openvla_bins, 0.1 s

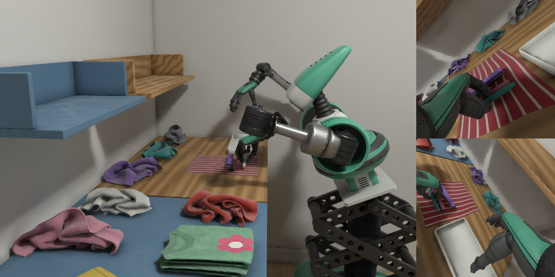R 180 -144 1916, 1 97 22, -93 9 -35, 96, tips 15 -12 123, 21 106 124, 4 106 125, -13 107 122, -28 104 102. L 159 89 1695, -17 95 26, 97 20 -10, 10, tips 15 -34 124, 24 -59 125, 6 -59 125, -10 -43 56, -22 -41 51. Base. Camera 511, 0 -97 -23

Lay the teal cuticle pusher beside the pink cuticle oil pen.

128 128 128 128 128 128 255 128 128 128 128 128 128 128 128 128 128 128 128 128 128 128 128 129 129 128 128 128 0 128 128 128 128 128 128 128 128 128 128 128 128 128 128 128 128 128 128
